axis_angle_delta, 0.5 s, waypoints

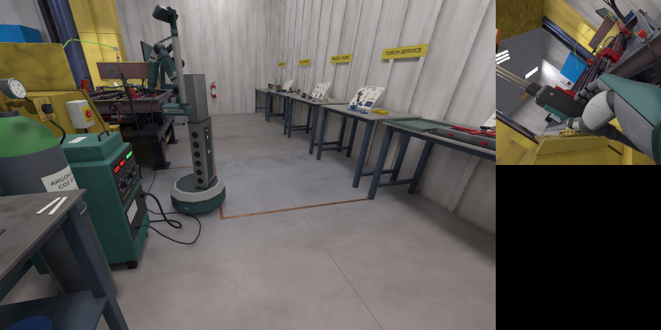R 584 -1 1193, 83 55 14, 55 -83 0, 34, tips 13 23 124, 21 71 125, 4 73 125. Base. Camera -907 1737 1296, 19 -89 -41, -98 -20 0

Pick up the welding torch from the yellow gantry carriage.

position: -0.6 -0.1 0.5; rotation: 0.75 -0.58 -0.32 0.2; gripper: 1.9; thumb: 1.1 2.9 -0.9; index: 0.0 -1.9 -0.5; middle: 0.0 -1.0 -0.4
base: -11.6 -0.1 1.7
